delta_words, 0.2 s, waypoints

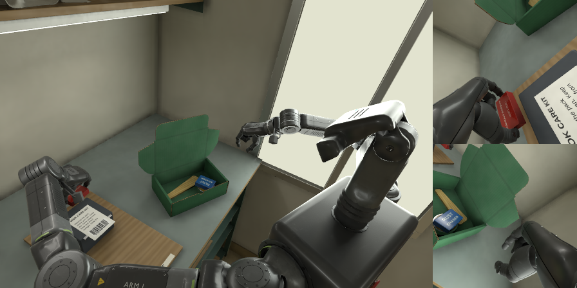R 196 603 843, -11 98 17, -90 -17 41, 14, tips 15 26 124, 15 67 126, 6 44 74, -10 40 66, -22 39 60. L -367 691 596, -26 96 12, -40 0 -91, 44, tips 15 -6 124, 14 -85 125, 7 -45 63, -10 -43 56, -22 -42 51. Base. Camera 1621, 8 58 81, 99 -14 0

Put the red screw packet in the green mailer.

R right 0 close 1t500500500i500500500m500500500r500500499l500500500 L right 9 up 33 away 3 cw 1 close 15t501480498i502519498m500501500r500500500l501500500 B500500500
